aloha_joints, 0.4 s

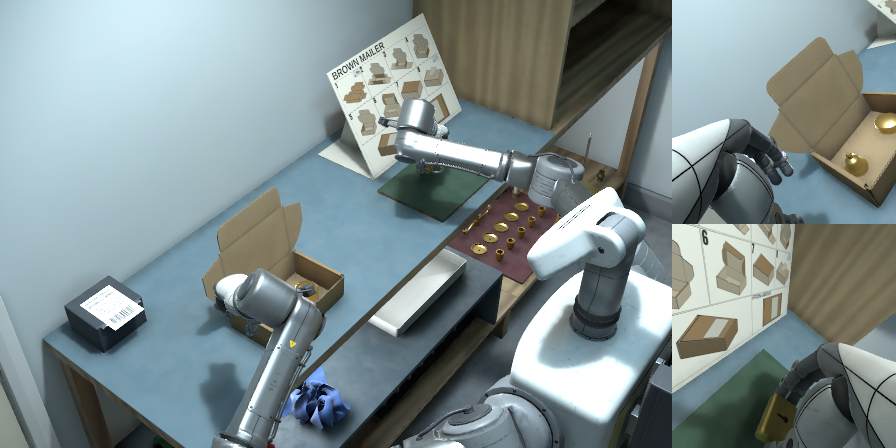R joints 53 57 -41 78 35 -105 99, 712 -556 73, 1 -2 -100, 13 -99 2, 44, tips 13 19 134, 26 80 135, 7 80 136, -11 47 60. L joints 51 57 -35 130 48 -84 52, 629 184 172, 16 -5 -99, -94 30 -17, 40, tips 14 -22 134, 26 -79 135, 7 -79 135, -11 -43 71. Torso joints 620. Base. Camera -194 887 1289, 49 -59 -64, -78 -63 -2
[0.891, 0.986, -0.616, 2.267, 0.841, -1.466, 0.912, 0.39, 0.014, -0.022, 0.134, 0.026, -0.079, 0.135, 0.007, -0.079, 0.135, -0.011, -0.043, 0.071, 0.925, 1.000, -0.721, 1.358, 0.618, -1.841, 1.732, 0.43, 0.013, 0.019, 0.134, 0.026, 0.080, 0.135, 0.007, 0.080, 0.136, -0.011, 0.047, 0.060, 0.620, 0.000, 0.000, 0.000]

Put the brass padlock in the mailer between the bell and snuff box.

[0.889, 0.986, -0.618, 2.266, 0.838, -1.464, 0.912, 0.39, 0.014, -0.023, 0.134, 0.026, -0.079, 0.135, 0.007, -0.079, 0.135, -0.011, -0.044, 0.070, 0.925, 1.030, -0.712, 1.631, 0.665, -1.878, 1.648, 0.28, 0.015, 0.046, 0.128, 0.025, 0.066, 0.132, 0.007, 0.067, 0.132, -0.011, 0.047, 0.060, 0.621, 0.000, 0.000, 0.000]
